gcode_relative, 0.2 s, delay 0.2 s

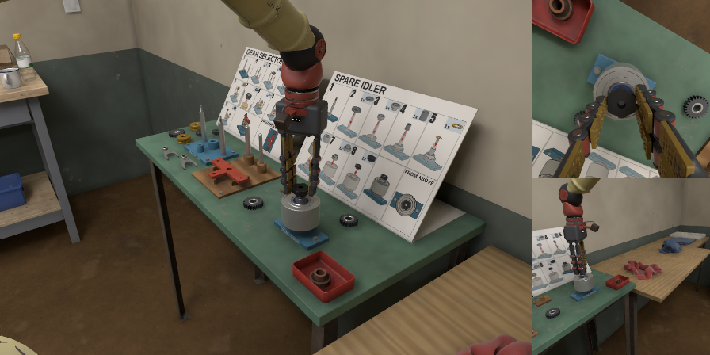R 735 -36 125, 0 0 -100, -13 99 0, 36. Camera 67 -419 548, 72 51 -47, 56 -83 -3

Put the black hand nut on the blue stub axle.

G91 G1 X0.9 Y-0.4 Z-0.1 A-0.1 B-0.1 C-24.2 S27.8
